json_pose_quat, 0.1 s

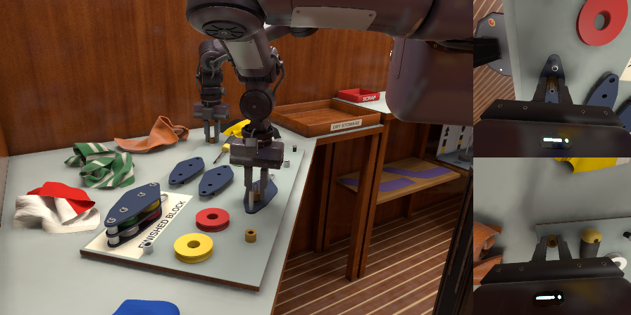R 629 -329 31, 0 0 -100, -100 -1 0, 21. L 389 32 42, 0 0 -100, 100 1 0, 21. Base. Camera 223 736 416, 27 -89 -37, -96 -29 0
{"right": {"position": [0.629, -0.329, 0.031], "rotation": [0.000, 0.710, -0.704, -0.003], "gripper": 0.021}, "left": {"position": [0.389, 0.032, 0.042], "rotation": [0.001, 0.704, 0.711, 0.001], "gripper": 0.021}, "base": [0.000, 0.000, 0.000]}

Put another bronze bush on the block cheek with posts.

{"right": {"gripper": 0.010}, "left": {"position": [0.389, 0.032, 0.036], "rotation": [0.002, 0.704, 0.710, 0.001], "gripper": 0.010}}
